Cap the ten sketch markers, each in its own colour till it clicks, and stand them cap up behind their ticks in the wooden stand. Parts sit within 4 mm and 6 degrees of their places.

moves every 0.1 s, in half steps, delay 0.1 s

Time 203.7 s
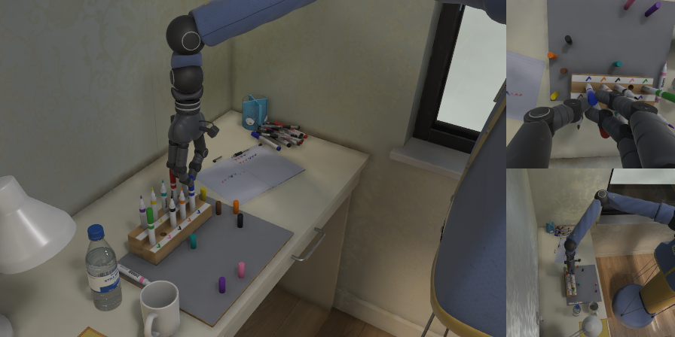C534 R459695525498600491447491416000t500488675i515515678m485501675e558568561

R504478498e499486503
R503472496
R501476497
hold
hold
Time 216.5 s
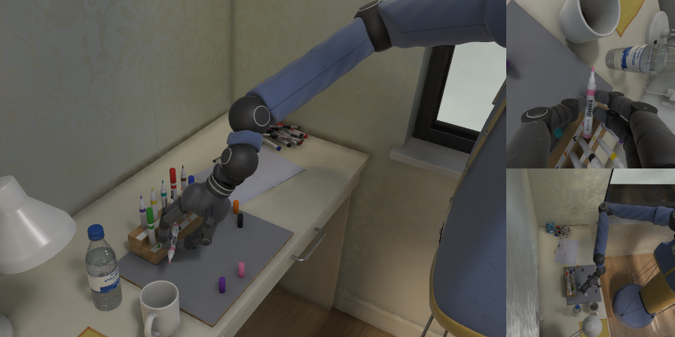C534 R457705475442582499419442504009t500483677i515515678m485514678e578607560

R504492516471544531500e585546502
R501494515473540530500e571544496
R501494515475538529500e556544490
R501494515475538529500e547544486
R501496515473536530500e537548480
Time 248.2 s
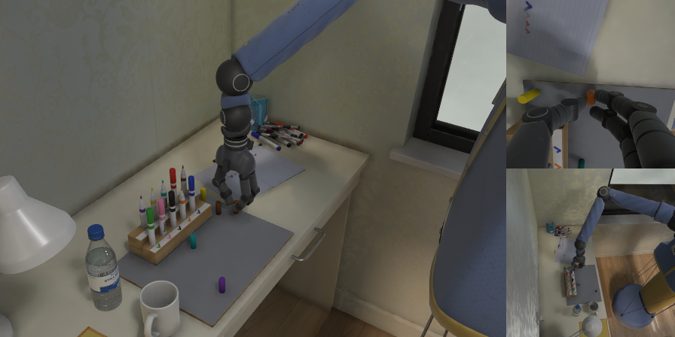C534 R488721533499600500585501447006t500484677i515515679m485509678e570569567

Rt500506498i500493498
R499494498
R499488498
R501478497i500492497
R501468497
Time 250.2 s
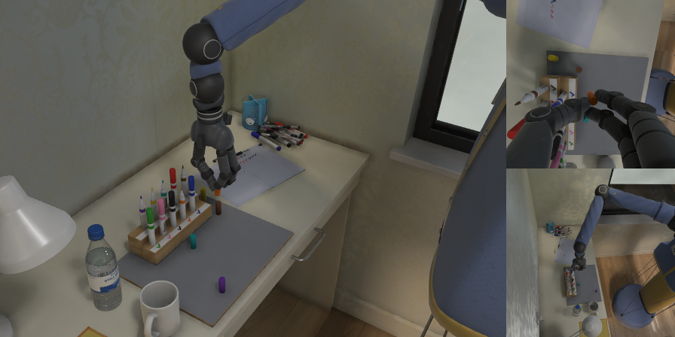C534 R472691515506600499585494447000t500488676i515515679m485502675e551554558

R407458479501500493500
R434482499502500495500
R464496510
R488498507500500500500
hold
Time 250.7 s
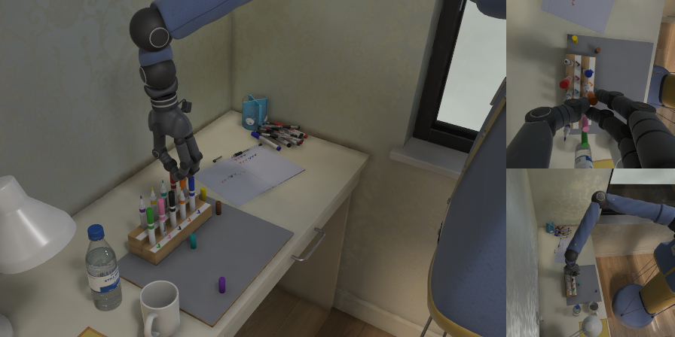C534 R455684513512599498584489447000t500488676i515515679m485502675e538552549

hold
hold
hold
hold
R501498497
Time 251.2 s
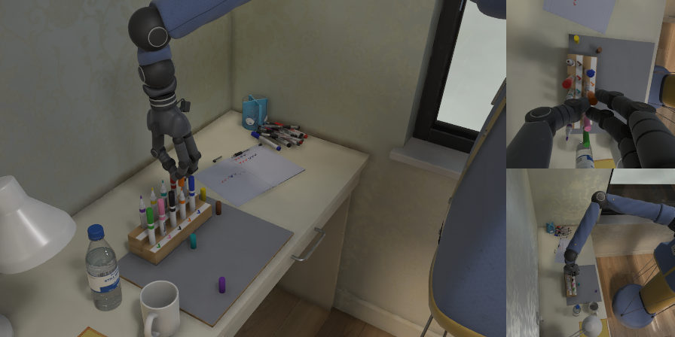C534 R454684513511599498584490447000t500488676i515515679m485502675e537552548

hold
hold
R501504497501500502500
R499510498500500504500t500510496i500482493
R500512500
R502512499
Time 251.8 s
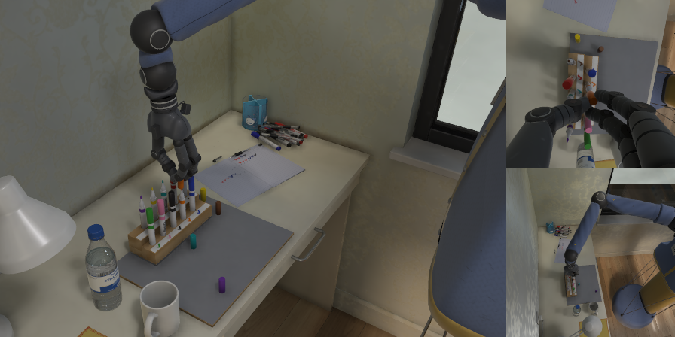C534 R454686513509600498585491447000t500488676i515515679m485502675e538554549

R503516496
R501520497
R501522497
R501522497
R501518497
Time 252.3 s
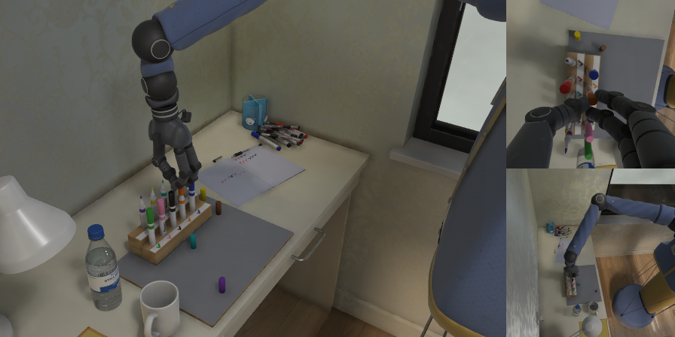C534 R454693513510600498585491447000t500488676i515515679m485502674e537558548

R501514497
R501512497
R503514496
Rt500509496i500484493
hold
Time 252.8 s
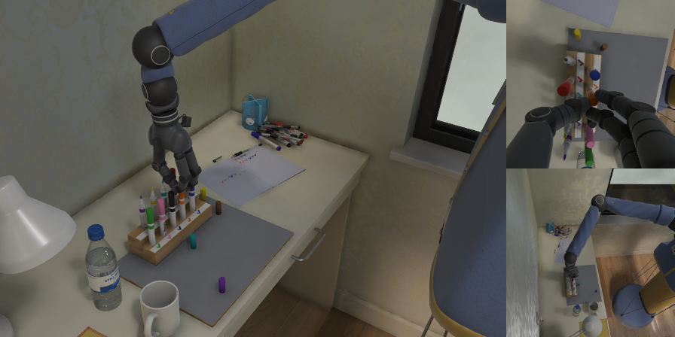C534 R454695513509600498585491447000t500489676i515515679m485502674e537559548

R502502499e496498497
R504490498e500490500
R503480496i500482493e502494504
R503472496t500507498i500483494m500501500e503494505
R501476497t500503499i500487495m500503501e500492504
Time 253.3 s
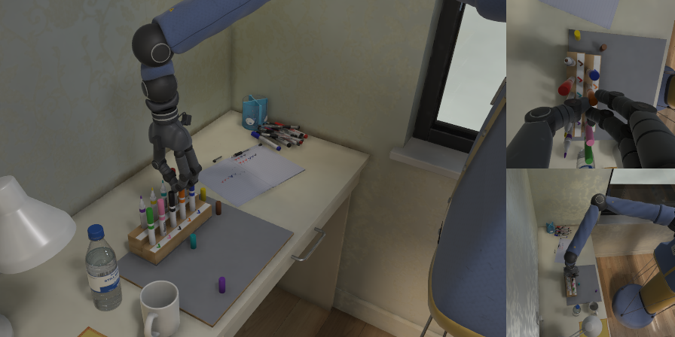C534 R454692513510600498585491447000t500488676i515515679m485502674e537557548

Rt500503499i500488496m500504502
Ri500489496
hold
hold
R503508496
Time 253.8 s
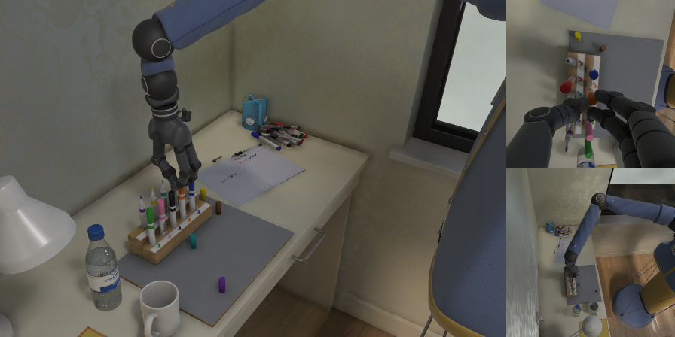C534 R454691513509600498585491447002t500486677i515515679m485506676e537556549

R503518496
R501516497
R501508497t500503499i500492497
R501502497t500501500i500497499
Rt500499500i500501500m500501500
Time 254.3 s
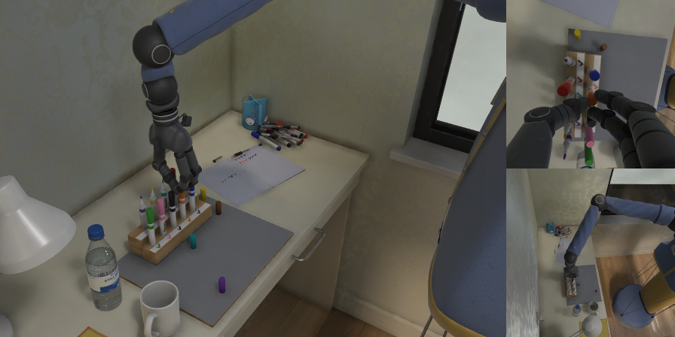C534 R454694513509600498585491447002t500486677i515515679m485506676e537558548

Rt500498500i500502500m500503500
Rt500496500i500503500m500504500
Rt500495500i500504500m500505500
Rt500495500i500504499m500509501
Ri500502499m500509501
hold
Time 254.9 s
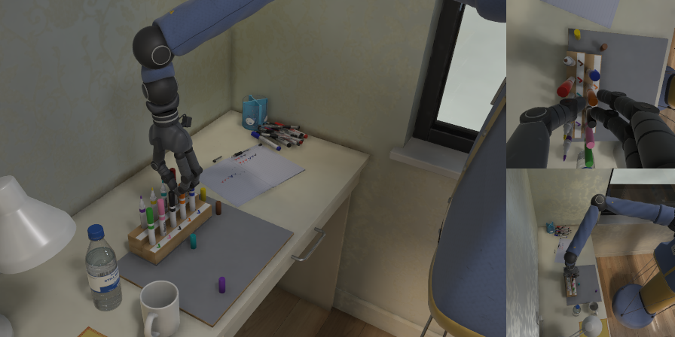C534 R454695513509600498585491447013t500480677i515520679m485512676e537558548

Rm500504501
Ri500499500
hold
hold
hold
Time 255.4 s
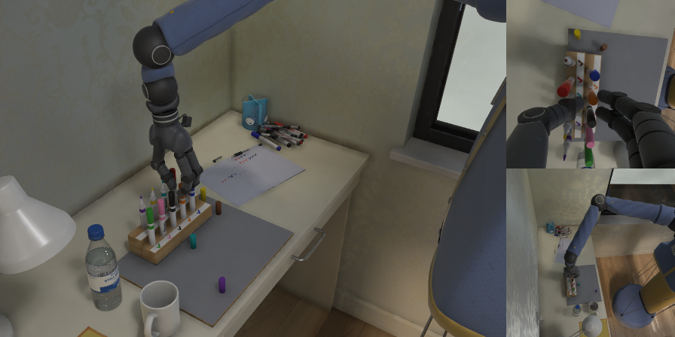C534 R454694513509600498585491447018t500479677i515519678m485519678e537558548

R502490495t500502499i500499500m500499500
R502480492501500502500t500507498i500495499m500496499
R512464476t500503499i500498499m500499499
R526454455500500504500t500506498i500495498m500496498
R541470424500500504500t500500501i500499500m500500501
R557498399500500504500t500503499i500497500m500497500e506508506
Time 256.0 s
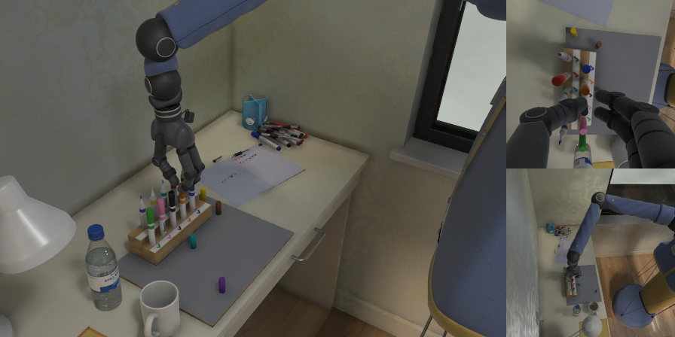C534 R458687506506600499585494447008t500485675i515515677m485516676e541554551

R561522388t500506498i500495499m500495499
R557534390499500503500t500497501i500502501m500501501
R556546393499500503500
R556554397499500503500e483548484
R555562403500500504500e481554481
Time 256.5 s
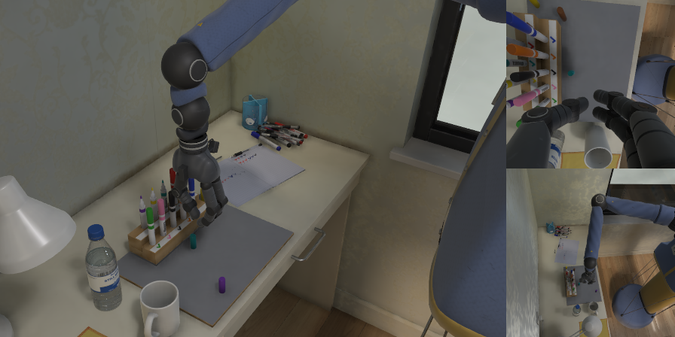C534 R472694480503600499585497447009t500484676i515515677m485515678e538561549

R551566409498500505500e481562476
R537560433498500505500
R522546461
R509524484
hold
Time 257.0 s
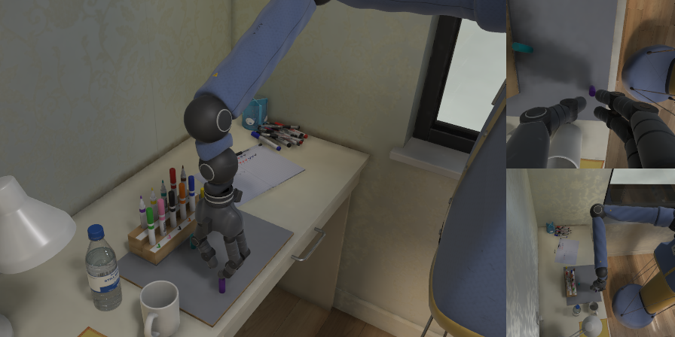C534 R483711460499600499585500447012t500482676i515516678m485517678e533575543

R501498497
hold
R501500497
R499510498
R499522498
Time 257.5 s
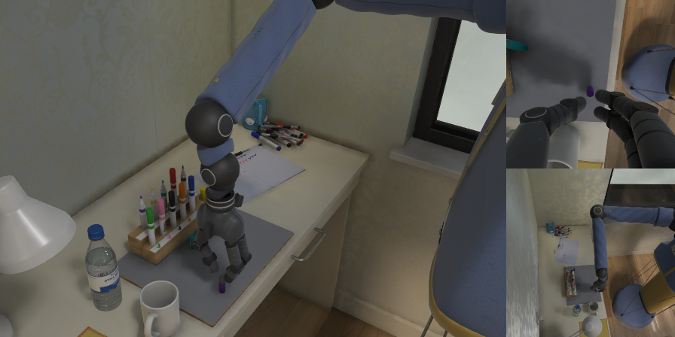C534 R483713459499600498585500447012t500482676i515516678m485517678e533576543

R499528498
R501528497
R501522497
R501514497
R501506497
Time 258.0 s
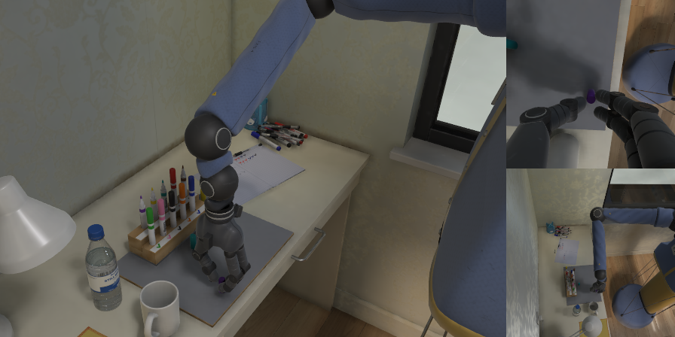C534 R483720460499600498585500447012t500482676i515516678m485517678e533581542

R501502497501502502500
hold
hold
hold
Rt500504500i500495500m500495500
hold
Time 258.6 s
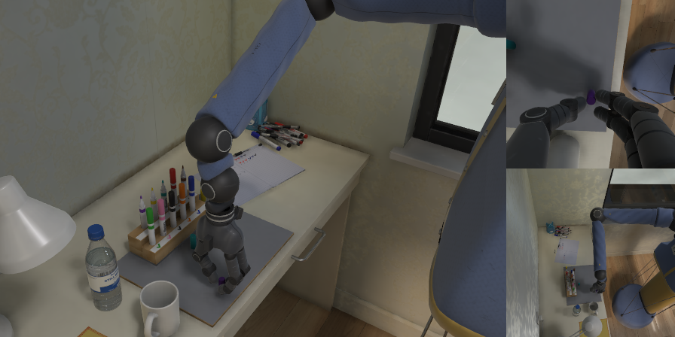C534 R483721459499600499584500446012t500482676i515516678m485516678e533582542

Rt500505500i500495500m500494500
Rt500499500i500500499m500494500
Rt500501500i500498499m500498500
Rt500504498i500495498m500499498
Rt500507497i500494498m500498498
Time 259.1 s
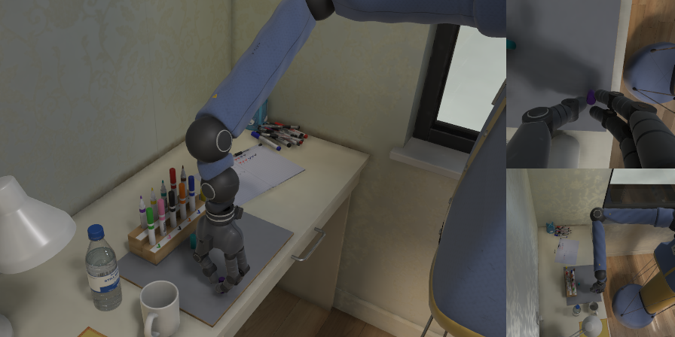C534 R483721459499600499584500446006t500483677i515515678m485509678e533582542

Rt500506498
R502494499m500499500
R502492499i500494498
R501484497t500503499
R501474497t500502499i500495498m500501500
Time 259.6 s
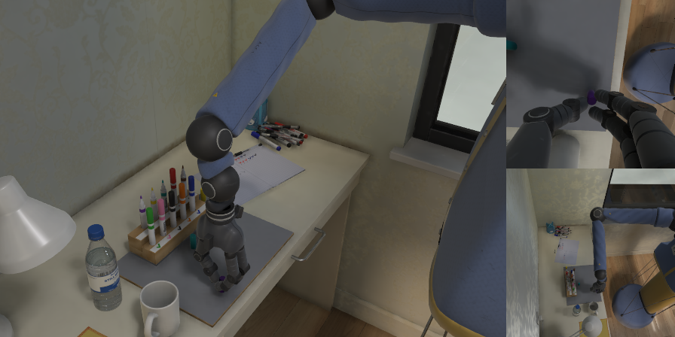C534 R483719460499600499584500446004t500485676i515515678m485508677e533581542

R501462497e501476506
R499454498e503470510
R500462496i500495499e502474508
R501480497
hold
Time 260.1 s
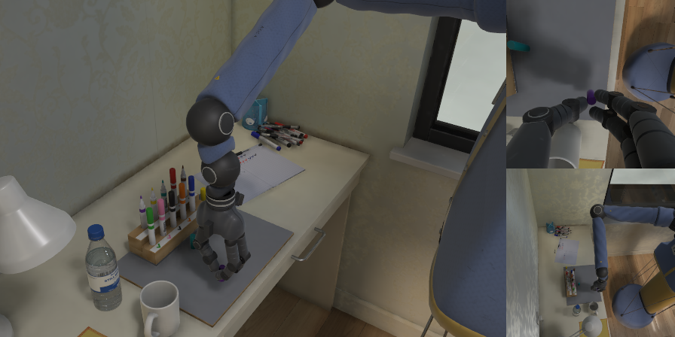C534 R483711459498600499584501446005t500485677i515515679m485509677e533575543

hold
hold
hold
R489482506499500498500t500505498i500493497m500499500
R475464518500500496500t500506498m500498500
R454448533500500496500
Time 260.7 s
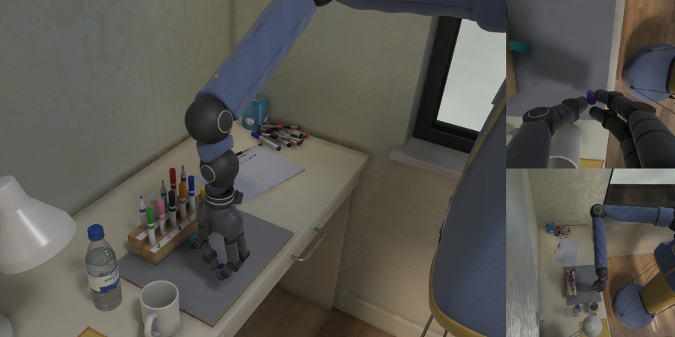C534 R481708461500600498584499446004t500485676i515514679m485508677e533572544

R437438547500498496500
R427434555500498496500i500492497e489448497
R425438556502500495500
R424442557502500495500
R424444557500500496500
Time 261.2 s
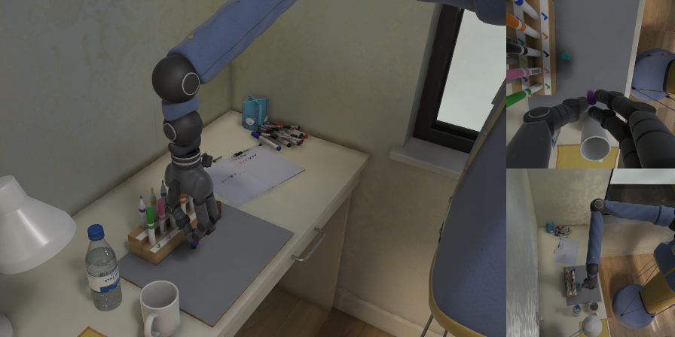C534 R463692475504600498585495447003t500486676i515515679m485507677e531559543

R421448556501500497500
R417454558501500497500e471472475
R414462560501500497500e463474465
R416472556503500496500e453470455
R438486540m500499499e457470453
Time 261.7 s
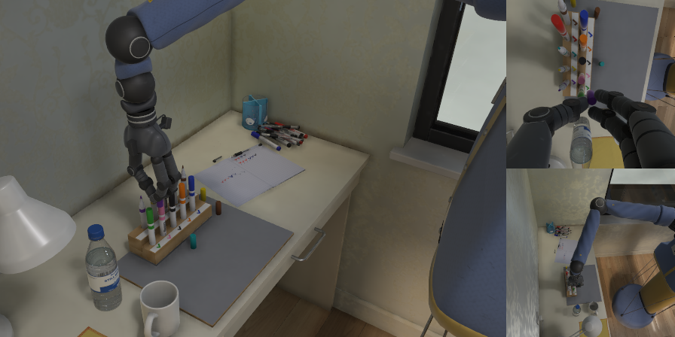C534 R440681492508600497585492447003t500486676i515515679m485507677e522550535

R459492524502500499500e468484465
R482496509m500500499
Rm500501500
Rt500506498i500491497m500500501
R501496497t500505498i500492497m500501500
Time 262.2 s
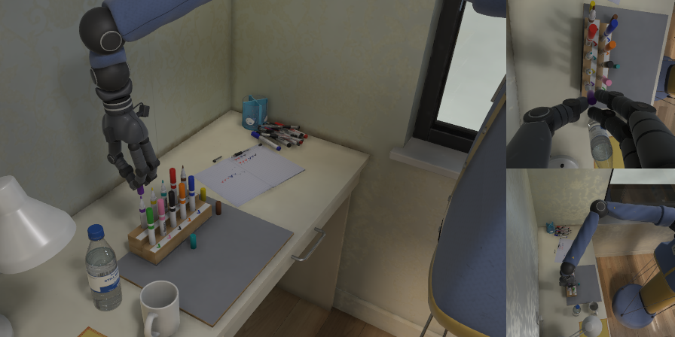C534 R432680497510599498585490447002t500486676i515515679m485506676e519548531

hold
R498502496502500504500
R499508498503500505500
R502510499
R503512496501500502500
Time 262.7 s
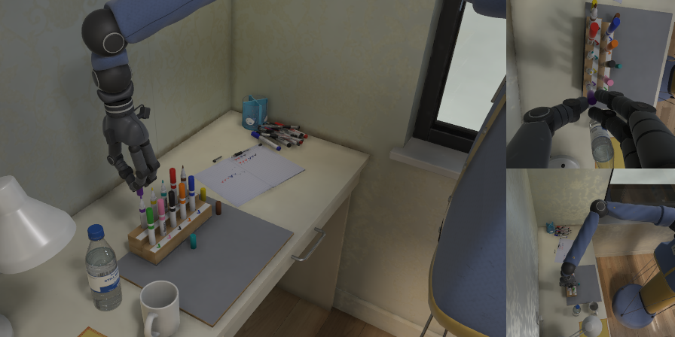C534 R432681497508600499585493447003t500486676i515515679m485507676e519548532

R501516497
R501520497
R501522497
R501522497
R501518497
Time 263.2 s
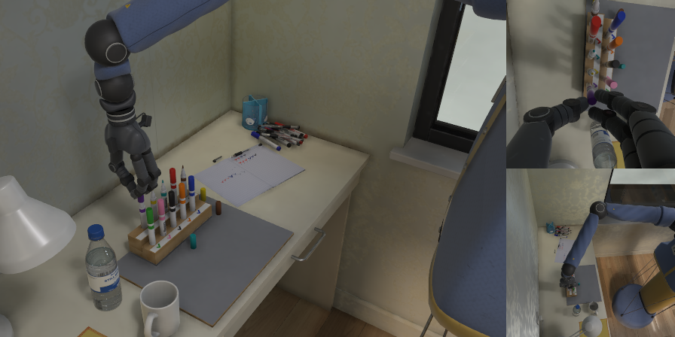C534 R432686497507600499585494447003t500486676i515515679m485507676e519552531

R501514497
R502512495
R502512495i500491496m500499500
Rt500506498i500490496m500498500
Ri500489496m500497499
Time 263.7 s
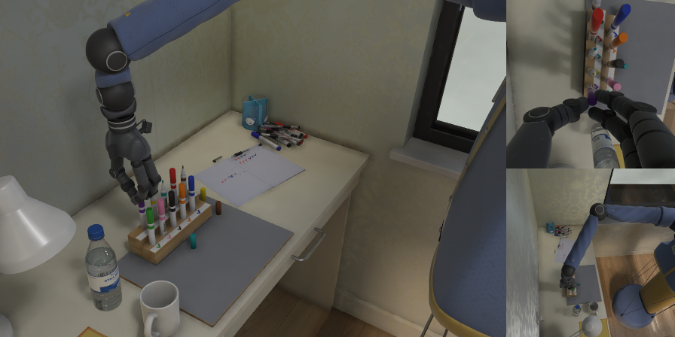C534 R432690497507600499585494447002t500487676i515515678m485507676e518554531

R502498499t500508497i500487496m500497499
R502488499t500509497i500486496m500497499
R503478496t500510496i500485495m500497499
R502470495t500508497i500487495m500499500
R503478496t500504498i500490496m500503501
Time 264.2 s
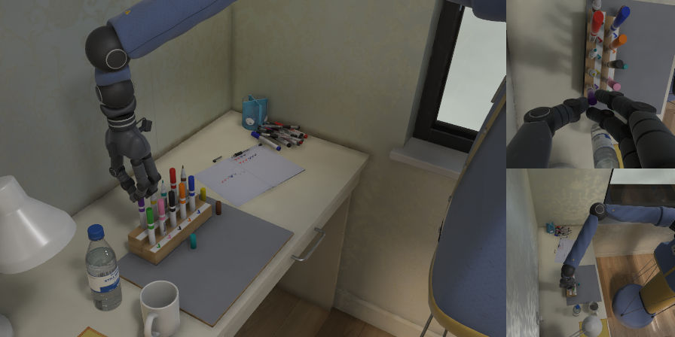C534 R432687497507600499585494447000t500487676i515515679m485503675e519552531

Rt500503499i500491497m500504502
hold
hold
hold
hold
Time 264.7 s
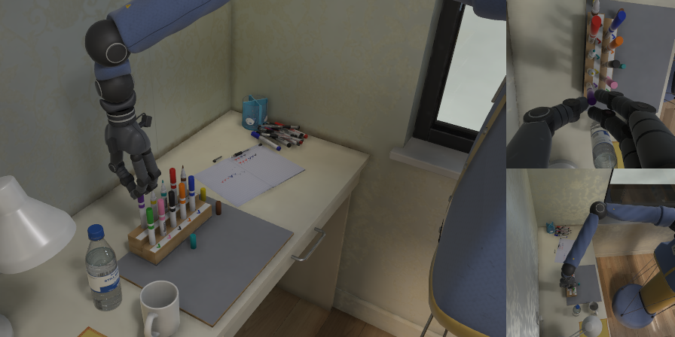C534 R432686497507600499585494447002t500485676i515515679m485506676e519552532

hold
R504496498
hold
R501496497
hold
R501498497
R501508497
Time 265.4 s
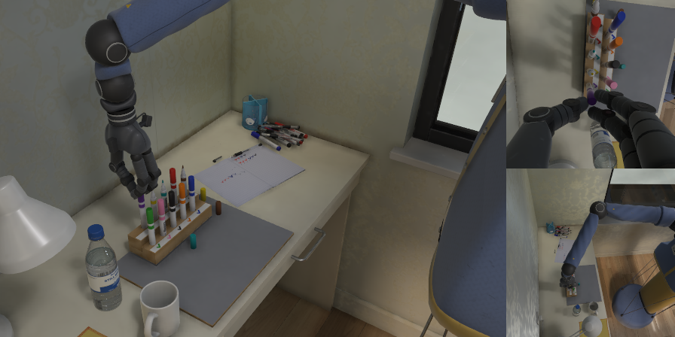C534 R432686497507600499585494447003t500485676i515515679m485506676e519552532

R501516497
R501516497
R503508496t500503499i500494498
R503502496t500501500i500498499
Rt500499500i500501500m500501500
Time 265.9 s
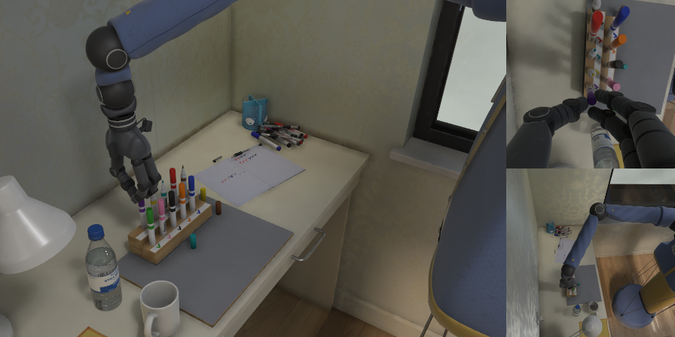C534 R432689498507600499585494447003t500485677i515515679m485506676e519554531

Rt500498500i500502500m500503500
Rt500496500i500503500m500504500
Rt500495500i500504500m500505500
Rt500495500i500504499m500509501
R501496497t500498500i500502499m500509501
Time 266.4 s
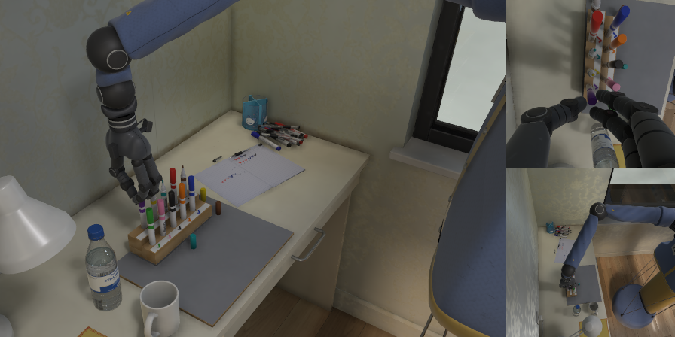C534 R432690498507600499585494447012t500480677i515519679m485511676e519554531

Ri500500499
hold
Rm500502501
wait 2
R502488499t500502500i500499500m500499500
R505474502t500506498i500496499m500495499
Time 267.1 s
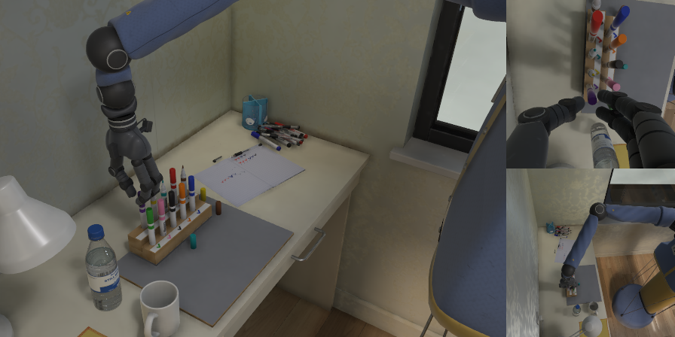C534 R432689498507600499585494447018t500479677i515520678m485520678e519554531

R517454518501500502500t500502499i500499500m500498499e520470521
R531440540t500506498i500496499m500495498e540456540
R547446566499500503500t500500501i500500501m500499500e560464557
R557464585499500503500t500503499i500497499m500497499e570474563
R567496591499500503500t500497501i500500501m500502501
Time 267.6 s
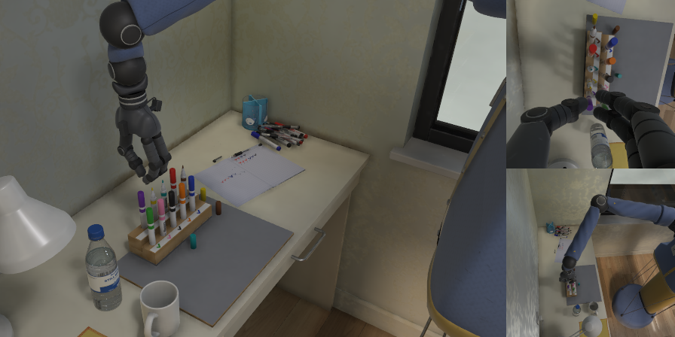C534 R438678507504600500585496447009t500485675i515517677m485515677e528545540

R563512593t500497501
R563534589501500502500
R560546583501502502500
R554560576501502502500e546534532
R546574566499500503500e536538524
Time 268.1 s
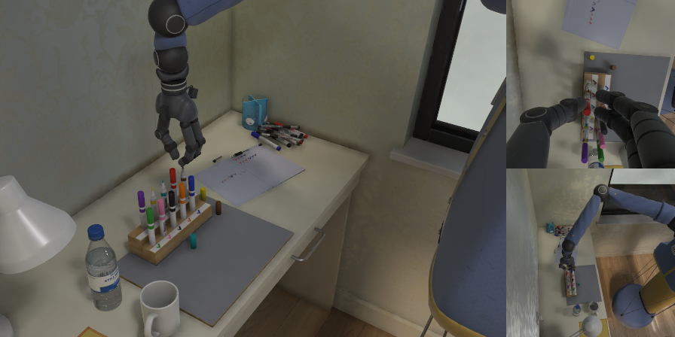C534 R455684532502600499585498447013t500482677i515517678m485517678e548547556

R539590552
R529596537502500504500
R518582520
R508556507502500504500
R504526498
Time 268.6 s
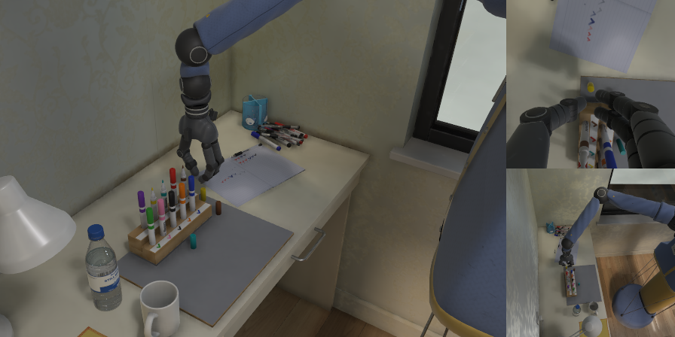C534 R464708546501600499585499447013t500482677i515517678m485517678e554560559

R503506496
hold
hold
R500512496
R500528496
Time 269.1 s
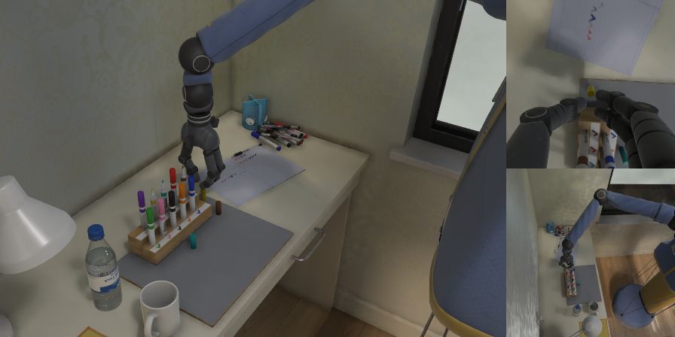C534 R465712546499600500585500447013t500482677i515517678m485517678e554562560

R500532496
R501526497
R503520496
R501512497
R501504497
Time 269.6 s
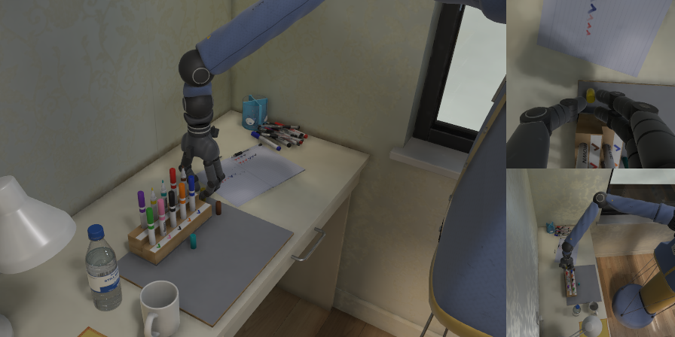C534 R465720546500600499585500447013t500482677i515517678m485517678e553568558

R501500497
hold
Rt500504500i500495500m500497500
Rt500505500i500494500m500496500
Rt500505500i500494500m500496500
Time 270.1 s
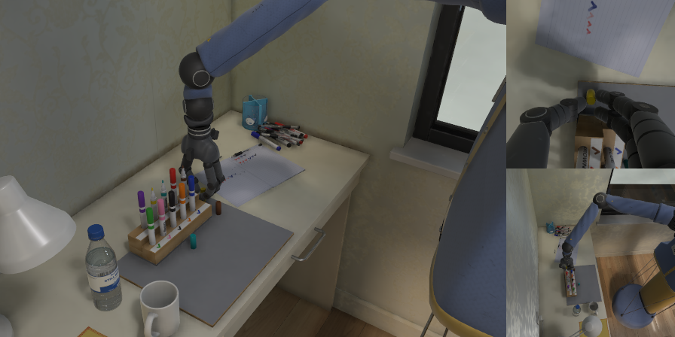C534 R465721546499600500585500447011t500482677i515516678m485516678e552569558

Rt500499500i500499499m500496500
R501498497m500496500
Rm500496500
Rm500496500
Rt500503499i500498499m500500499
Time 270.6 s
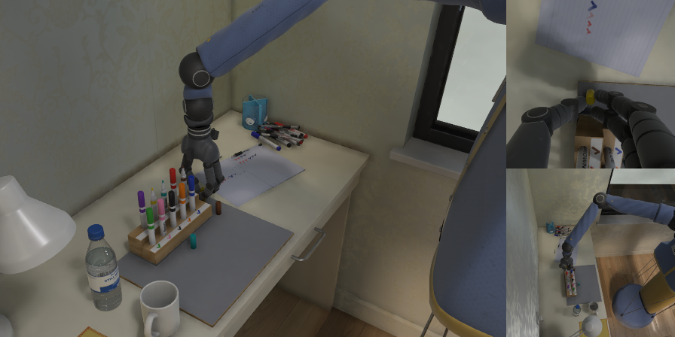C534 R464721546499600500585500447007t500482677i515515678m485510678e552569558

Rt500506498i500495499m500499499
Rt500506498m500499499
R501496497i500495498
R501492497i500494498
R501488497
